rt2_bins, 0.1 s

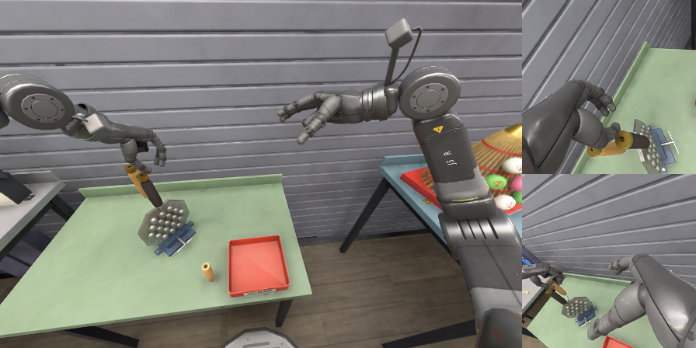R 452 -112 445, -11 85 -51, 99 13 -1, 96, tips 15 -12 123, 23 106 124, 6 106 125, -10 41 66, -21 39 60. L 487 237 331, 0 0 -100, -85 52 0, 20, tips 18 -33 122, 24 -68 125, 7 -67 125, -10 -40 57, -22 -42 51. Base. Camera 98 -9 626, 74 -7 -66, -10 -100 0

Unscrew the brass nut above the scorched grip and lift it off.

0 128 128 128 128 128 128 0 128 128 128 128 128 128 128 128 128 128 128 128 128 128 128 125 131 128 128 128 128 188 127 129 128 128 128 128 128 128 128 128 128 128 128 128 128 128 128 128
